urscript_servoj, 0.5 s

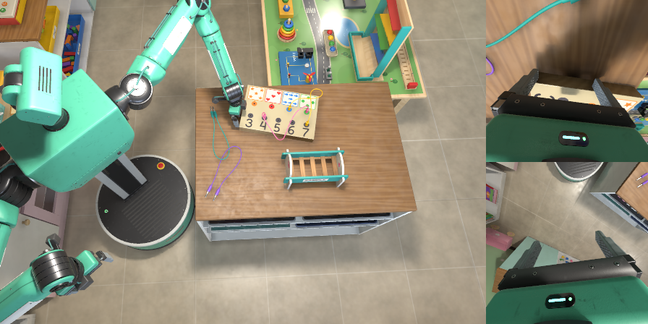R joints 97 45 -64 116 -70 115 -104, 457 -204 486, 0 0 -100, 0 100 0, 110. L joints 67 112 -120 117 59 -36 57, 200 615 35, 11 9 -99, -59 81 1, 110. Torso joints 705. Base. Camera 770 73 1491, -24 25 -94, 69 72 1
servoj([1.6967, 0.7923, -1.1150, 2.0268, -1.2243, 2.0102, -1.8082]) # right
rq_move(0) # right
servoj([1.1611, 1.9503, -2.0991, 2.0424, 1.0291, -0.6229, 0.9902]) # left
rq_move(0) # left
set_torso([0.705])
set_base([0.000, 0.000, 0.0000])

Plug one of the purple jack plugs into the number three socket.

servoj([1.6970, 0.7908, -1.1156, 2.0263, -1.2242, 2.0104, -1.8072]) # right
servoj([1.1850, 1.9177, -2.0866, 2.0167, 1.0101, -0.6293, 1.0463]) # left
set_base([0.000, 0.000, 0.0002])
